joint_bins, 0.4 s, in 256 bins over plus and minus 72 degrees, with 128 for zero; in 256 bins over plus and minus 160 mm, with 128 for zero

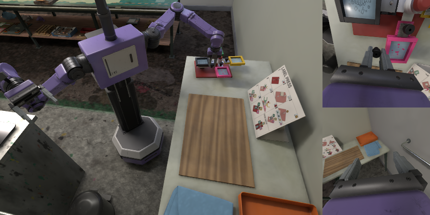R joints -14 62 -109 127 70 96 -32, 400 -414 495, 87 34 -36, 37 -93 3, 94. L joints 67 120 96 107 73 86 100, 266 616 141, 1 0 -100, 66 75 0, 23. Torso joints 799. Base. Camera 993 -256 986, -55 31 -77, 55 83 -5

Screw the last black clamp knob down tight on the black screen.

128 127 128 128 128 128 128 255 130 132 120 112 134 125 126 0 129 128 128 128
